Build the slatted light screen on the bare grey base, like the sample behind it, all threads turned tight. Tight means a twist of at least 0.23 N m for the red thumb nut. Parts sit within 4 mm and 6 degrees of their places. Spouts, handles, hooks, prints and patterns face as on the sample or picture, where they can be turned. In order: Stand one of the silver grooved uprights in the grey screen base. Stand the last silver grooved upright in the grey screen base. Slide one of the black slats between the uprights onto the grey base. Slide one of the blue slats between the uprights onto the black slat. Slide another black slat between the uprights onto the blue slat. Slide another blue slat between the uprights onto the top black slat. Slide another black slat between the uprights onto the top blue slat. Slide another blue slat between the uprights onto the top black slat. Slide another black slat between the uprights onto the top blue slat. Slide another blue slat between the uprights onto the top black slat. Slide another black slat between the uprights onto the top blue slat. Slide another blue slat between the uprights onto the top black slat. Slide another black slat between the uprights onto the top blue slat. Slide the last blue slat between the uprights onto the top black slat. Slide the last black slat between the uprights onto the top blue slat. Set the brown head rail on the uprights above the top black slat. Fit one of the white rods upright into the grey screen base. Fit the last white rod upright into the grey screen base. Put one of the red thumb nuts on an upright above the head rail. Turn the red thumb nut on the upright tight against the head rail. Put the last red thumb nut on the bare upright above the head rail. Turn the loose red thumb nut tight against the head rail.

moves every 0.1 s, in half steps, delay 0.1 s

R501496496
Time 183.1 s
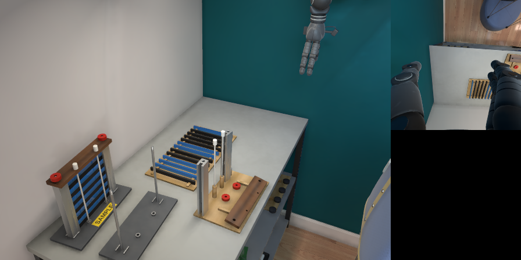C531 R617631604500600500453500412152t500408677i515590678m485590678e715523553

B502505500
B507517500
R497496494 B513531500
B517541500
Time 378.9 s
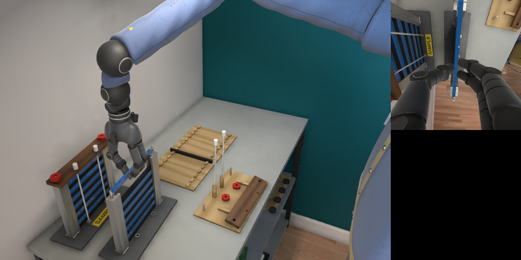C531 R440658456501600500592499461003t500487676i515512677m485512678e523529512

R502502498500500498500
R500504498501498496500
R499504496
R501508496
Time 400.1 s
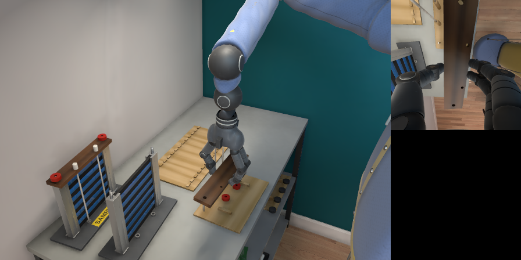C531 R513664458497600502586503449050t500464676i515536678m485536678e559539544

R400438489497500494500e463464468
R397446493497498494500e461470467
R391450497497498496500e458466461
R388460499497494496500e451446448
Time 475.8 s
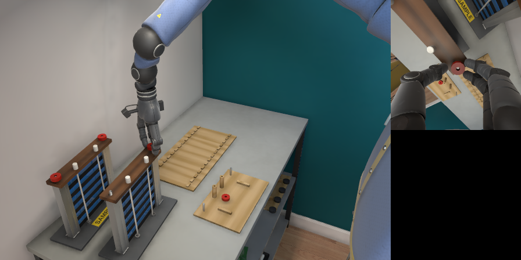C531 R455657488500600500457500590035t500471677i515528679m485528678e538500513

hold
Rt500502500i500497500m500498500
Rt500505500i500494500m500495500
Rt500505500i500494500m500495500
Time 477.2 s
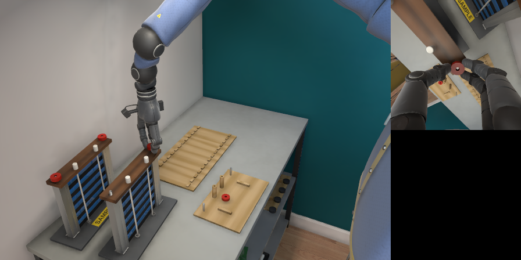C531 R455657488500600500457500590020t500479676i515522678m485521678e538500514

R497498496500596500500
R497498496500604500500
R497498494502602500500
R497496496502602500500
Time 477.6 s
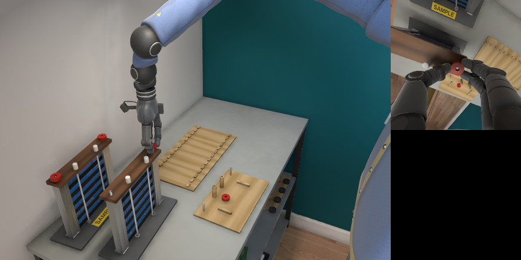C531 R454657488500600499518501598020t500479676i515522678m485521678e541514524

R497496496500602500500
R498496498500602500500
R500496498500602500500e503536514
R500496498502602500500
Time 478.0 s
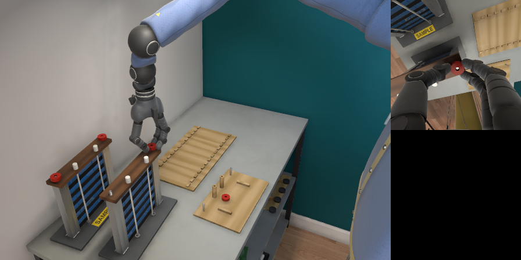C531 R454657488500600500581500559020t500479676i515522678m485521678e543522529

R500496500502602500500
R500496498500600500500e502534512
R502496500500596500500e501516506
R502496500500590500500
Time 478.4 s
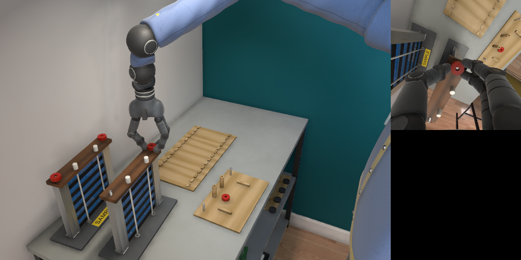C531 R453657489500600500599500488020t500479676i515522678m485521678e544529532

R502496498502590500500
R504496497502594500500e502530508
R504496497500596500500
R504496497500598500500e504530509
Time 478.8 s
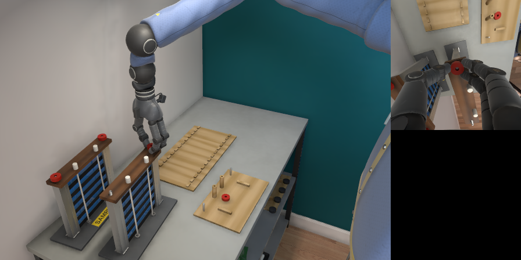C531 R454657489500600501569500428020t500478676i515521678m485520678e545533533

R504496497500600500500
R504496497500598500500
R504496497500598500500e503530507
R503496495500598500500
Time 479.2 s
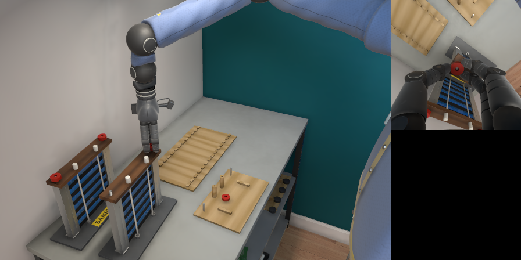C531 R454657489500600500513500401020t500478676i515521678m485520678e546539536

R505496495500598498500e501526504
R503496495500598498500
R503494493500596500500
R505496493500596500500e505524507
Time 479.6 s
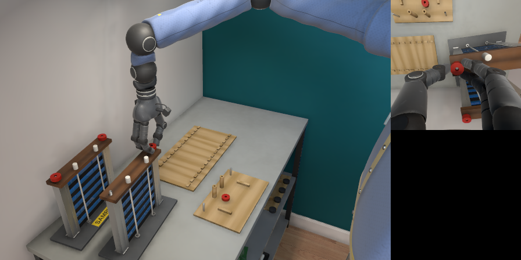C531 R455657489501600500436500423020t500478677i515521678m485520678e547544537

R503496493500598500500
R502494491500600500500
R502496491500598500500e503524504
R500494492500592500500
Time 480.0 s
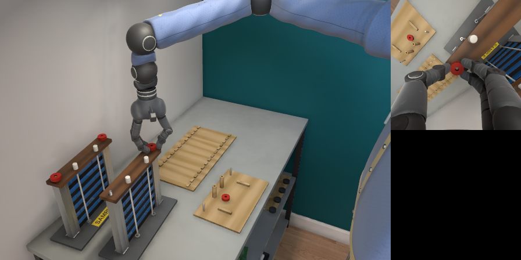C531 R455657489500600500401500485020t500478676i515521678m485520678e548549538

R500494492500590500500e498508498
R500496492500570500500e493484493
R500494492500536500500e495478495
R501494494500510500500e498496498
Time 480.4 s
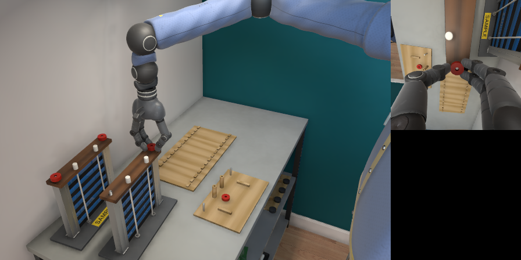C531 R455657489500600500411500546020t500478676i515521678m485520678e548549538

Re498504498
hold
Rt500505498i500497499m500497499
Rt500501500i500499500m500499500
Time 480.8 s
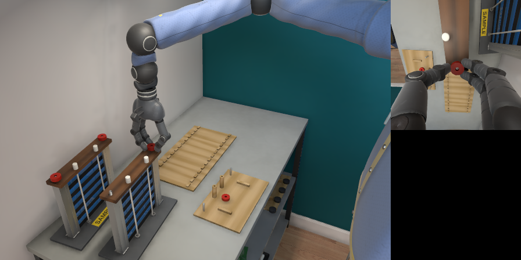C531 R455657488500600500414500550021t500478677i515522679m485521678e547548538

Rt500499500i500501500m500501500
Rt500497500i500502500m500502500
Rt500496500i500504500m500504500
Rt500494500i500506500m500506500
Ri500504499m500506499
Rt500497500
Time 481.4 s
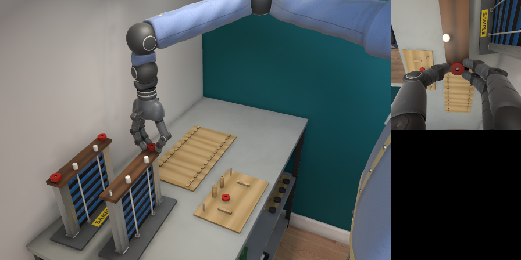C531 R455657488500600500413500550030t500474677i515526679m485526679e547548538

Rm500501500
hold
R502496498500482500500m500499500
R502490498500444500500
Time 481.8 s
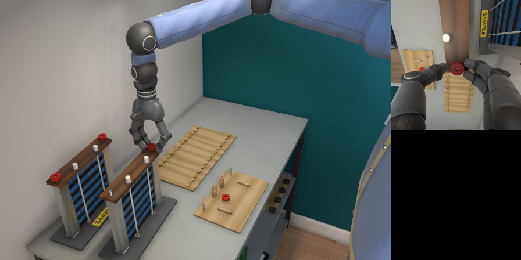C531 R455657488500600499413500550035t500471677i515528678m485529678e547548538

R504486499500414500500e500480498
R502488500500404500500e497474494
R500490500500402500500e497474494
R502494500500400500500e497478494
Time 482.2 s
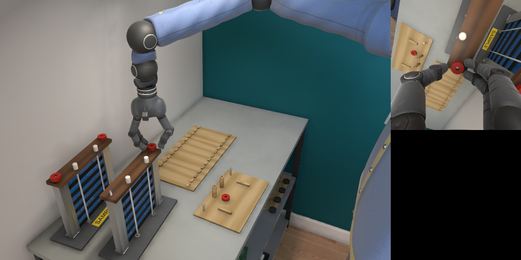C531 R455655488500600499400500498035t500471677i515528678m485528678e547544537

R500494500500402500500
R500498498500402500500
R498498498500402502500e495480493
R498496498500402502500
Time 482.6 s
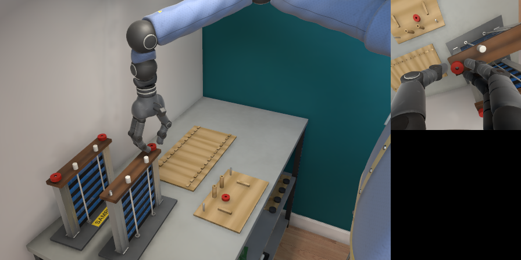C531 R455655489501600500421500439035t500471677i515528678m485528678e547539536

R500496498500402500500e492476489
R499496496500404500500
R497496496500402500500e491474487
R500498498500402500500
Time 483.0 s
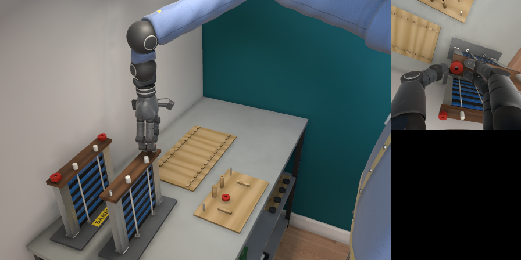C531 R455655489501600500482500402035t500471677i515528678m485528678e546533534

R499496496500402500500
R499496496500402502500e491472485
R499498496500400502500
R501496494500398500500
